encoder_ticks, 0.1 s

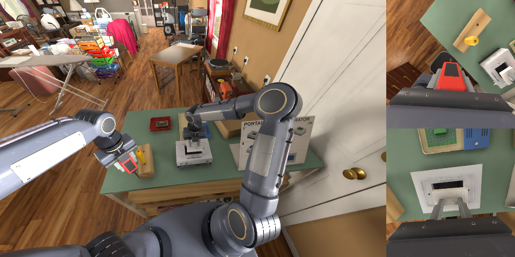R joints 1 36 20 101 -37 57 48, 453 -121 140, -1 0 -100, -14 -99 0, 35. L joints -44 3 -23 114 -19 72 62, 331 176 275, 0 0 -100, 57 -82 0, 42. Torso joints 583. Base. Camera 41 -10 737, 65 -16 -74, -24 -97 0
2054,2458,2270,3196,1630,2699,2596,35,1551,2082,1782,3341,1837,2868,2759,42,583,0,0,2048

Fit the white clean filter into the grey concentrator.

2051,2475,2269,3184,1621,2689,2588,24,1550,2081,1782,3340,1837,2870,2759,28,583,0,0,2048
